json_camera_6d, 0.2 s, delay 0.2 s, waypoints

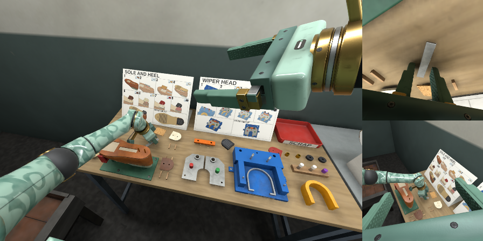R 67 -81 246, -68 -14 72, 56 -73 39, 110. L -147 104 779, 25 53 81, -63 -55 55, 28. Base. Head 11 44. Camera 1429, 0 -72 -69
{"right": {"position": [0.067, -0.081, 0.246], "rotation": [-0.471, -0.666, -0.579, 0.561, -0.732, 0.386], "gripper": 0.110}, "left": {"position": [-0.147, 0.104, 0.779], "rotation": [-0.735, 0.648, -0.198, -0.632, -0.550, 0.546], "gripper": 0.028}, "base": [0.000, 0.000, 0.000], "head": [0.192, 0.762]}

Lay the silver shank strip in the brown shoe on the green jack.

{"right": {"position": [0.067, -0.081, 0.246], "rotation": [-0.471, -0.666, -0.579, 0.561, -0.732, 0.386], "gripper": 0.110}, "left": {"position": [-0.147, 0.105, 0.780], "rotation": [-0.735, 0.649, -0.197, -0.632, -0.551, 0.545], "gripper": 0.000}, "base": [0.000, 0.000, -0.001], "head": [0.192, 0.762]}
